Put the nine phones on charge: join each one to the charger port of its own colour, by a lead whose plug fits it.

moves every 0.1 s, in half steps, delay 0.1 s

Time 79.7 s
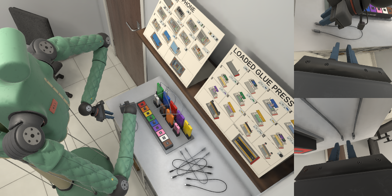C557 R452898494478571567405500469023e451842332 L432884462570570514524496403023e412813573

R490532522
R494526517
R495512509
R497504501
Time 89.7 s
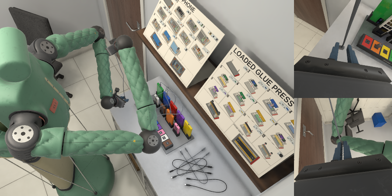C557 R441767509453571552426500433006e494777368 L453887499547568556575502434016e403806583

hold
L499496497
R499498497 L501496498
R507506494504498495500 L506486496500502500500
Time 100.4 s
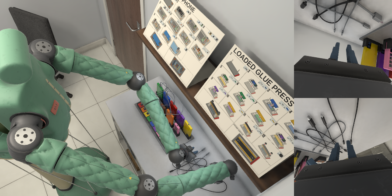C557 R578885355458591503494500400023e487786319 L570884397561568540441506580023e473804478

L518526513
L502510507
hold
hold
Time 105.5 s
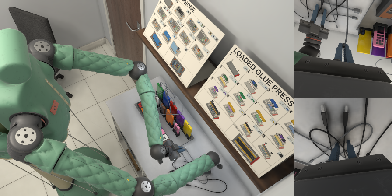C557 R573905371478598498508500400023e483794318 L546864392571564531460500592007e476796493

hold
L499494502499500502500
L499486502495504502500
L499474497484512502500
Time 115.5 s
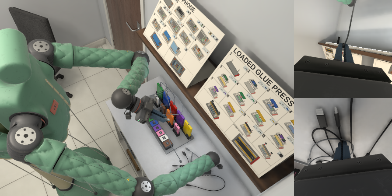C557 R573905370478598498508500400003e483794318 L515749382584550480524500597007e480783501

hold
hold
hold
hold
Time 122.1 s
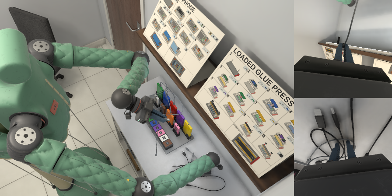C557 R573905369478598498507499400033e483794317 L515749382584550479524500597007e480783501

hold
R496496511
R498484510
R500462504
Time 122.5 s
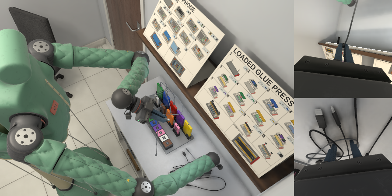C557 R573905370478598498508500400042e483794318 L515749382584550480523500597007e480783501

R501440498
R497420497
R496410500499500497500e511462487
R504422501503500475500
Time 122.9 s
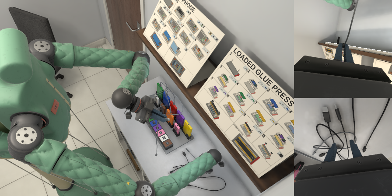C557 R573893370478598498508500400042e483790312 L515749382584550480523500597007e480783501

R511450504511500444500
R515468501516502425500
R513472501515502422500
R511472500512504430500e459496433
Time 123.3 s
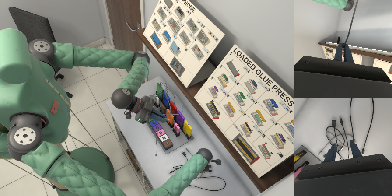C557 R576883370517598505508504400042e477782292 L515749382584550480524500597007e480783501

R508472497510504435500e467502451
R506470496508506439500
R497474492507506443500
R492470486505508442500
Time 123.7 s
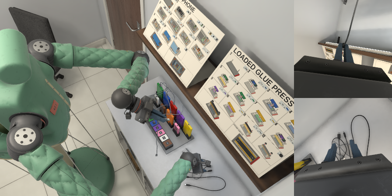C557 R578878369559581510506507400042e468782278 L515749382584550480524500597007e480783501

R489468483503508441500
R483464478501510442500e443572482
R473462470499512440500e439574485
R464456465500514438500e437570487
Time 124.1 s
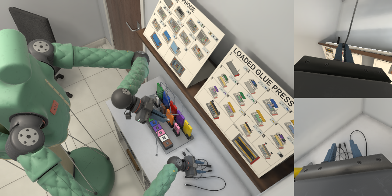C557 R575871365586551507503508400042e455795270 L515749382584550480524500597007e480783501

R441454458498518439500e435564484 Le496512500
R413448448493520440500e432552476
R391450448493520452500e437532469
R377454453492520465500e440516466
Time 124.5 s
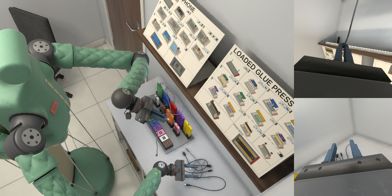C557 R562862356599513495495506400042e441806264 L515749382584550479524500597007e480784501

R370460465492518482500e445504464
R366468477493516495500e451496464
R362474492495514507500e455494466
R362476507496512516500e461494472
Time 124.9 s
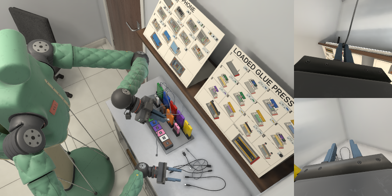C557 R535854349599502484484503401042e429806255 L515749382584550480524500597007e480784501

R367480522498508523500e470498482
R372482537499508530500e481504493
R377486554502506535500e493516506
R384486569505506538500e507530522
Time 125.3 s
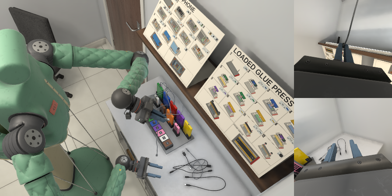C557 R509850354596519479479499402042e422805250 L515749382584550480524500597007e480784501

R393490583508504541500e521542540
R407490599509504544500e535556560
R424492615510502547500e550568583
R446498621512502547500e557572599
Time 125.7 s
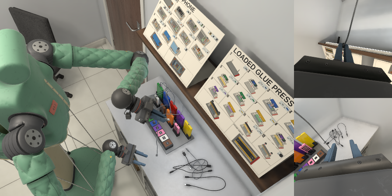C557 R489847372586547479477499403042e425813257 L515749382584550480524500597007e480784501

R482516598511502543500e547554584
R512532564511502534500e532530557
R522532527505500521500e515510523
R515520506
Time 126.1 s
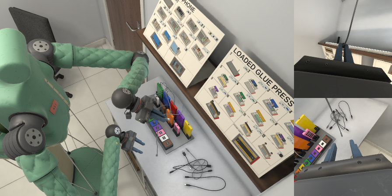C557 R487852389570569483476500403042e433824274 L515749383584550479524500597007e480784501

hold
hold
hold
hold
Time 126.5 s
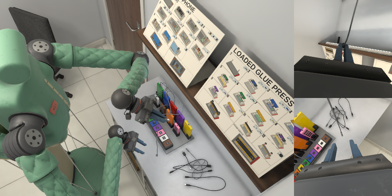C557 R488853389569571483477500403042e434825275 L515749382584550480524500597007e480784501

hold
hold
R499498504
hold
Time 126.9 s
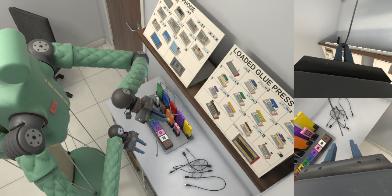C557 R488853389569571483477499403042e434825275 L515749382584550480524500597007e480784501

hold
R497498503
hold
hold
R514510497502494501500
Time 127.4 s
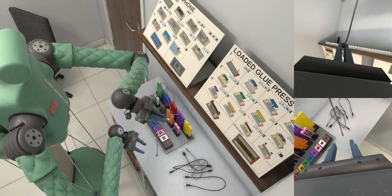C557 R488854389569571483477499403042e434825275 L515749382584550480524500597007e480784501

R531524491505486504500
R541532488505482504500
R543534489505482504500
R541534492505484504500e502474477
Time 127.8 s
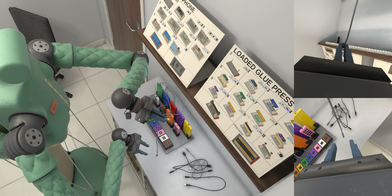C557 R494858388568572490484501401042e432822270 L515749382584550480524500597007e480784501

R541536494503488503500e506478483
R537536497501492503500
R535536498
R530530499
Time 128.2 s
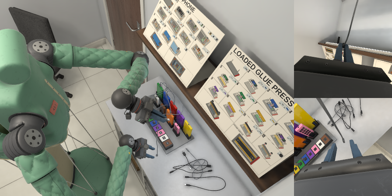C557 R502866386567574497493503400042e432818267 L515749382584550480524500597007e480784501

R523522500
R511512500
hold
hold
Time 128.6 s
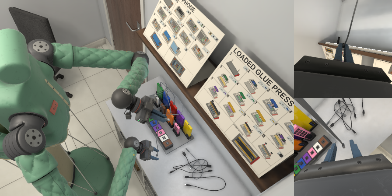C557 R508872386567574498493503400042e433819268 L515749382584550480524500597007e480784501

hold
hold
hold
R499496502500500500460
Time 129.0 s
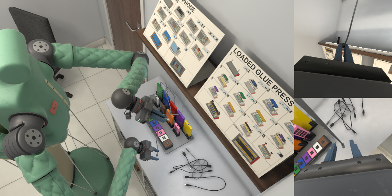C557 R508872385567574498493503400042e432819268 L515749382584550480524500597007e480784501

R499496502500500500460
R499496502500500500462
R497498503
hold
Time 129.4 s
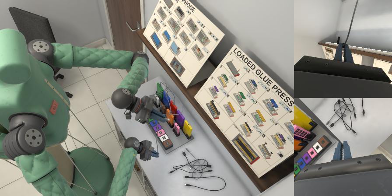C557 R508872386567574498493503400006e433819268 L515749382584550480524500597007e480784501

hold
R502492507498498499500 L496498511498500499500
R511484515497494501500 L493502523494500498500
R526470533496486505500 L492512548488496493500
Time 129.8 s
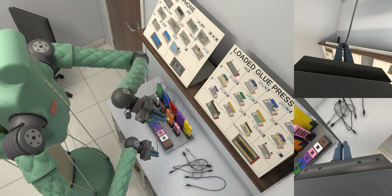C557 R508871386567574498494503400006e433819268 L515749383584550479523501597007e480784501

R543454555494474511500e564472529 L490526577475494488500
R555442574491460514500e583456536 L488542598463492486500
R562436584487448517500 L487554606453490484500
R559438582489440517500 L488560600446490486500e373630608
